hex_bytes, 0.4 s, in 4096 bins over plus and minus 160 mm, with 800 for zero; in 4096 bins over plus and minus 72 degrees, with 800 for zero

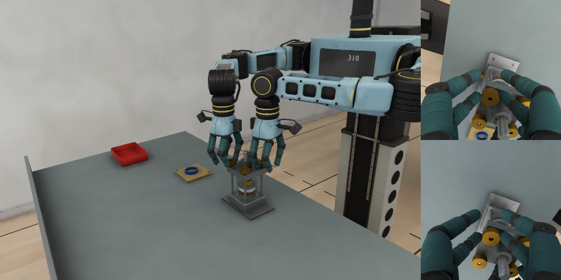R 21 385 818, 0 100 0, 60 0 80, 26, tips 19 -21 131, 19 21 131, -19 21 130, -19 -21 131. L 133 385 777, 0 100 0, -63 0 -78, 25, tips 19 21 131, 19 -21 131, -19 -21 131, -19 21 131. Base. Camera 530, -2 37 93, 100 6 0

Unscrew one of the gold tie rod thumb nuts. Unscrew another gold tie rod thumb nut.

7FA8498098098009F6D2B80083B7F48007BD7F48007D17F18008377F980384B7FB7F97FE9CADCB8007BD7FF80083D7FD8008388028007D4801800800800
